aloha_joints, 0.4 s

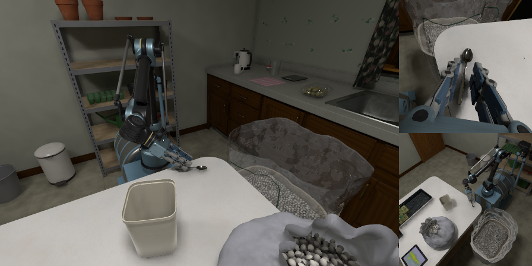R joints 25 -16 119 51 85 93, 675 25 916, 39 68 -63, 87 -50 0, 26. Camera 1275 -228 1425, -76 41 -50, 48 88 -1
[0.428, -0.274, 2.085, 0.897, 1.491, 1.616, 0.22]

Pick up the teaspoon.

[0.427, -0.259, 2.120, 0.893, 1.490, 1.618, 0.22]
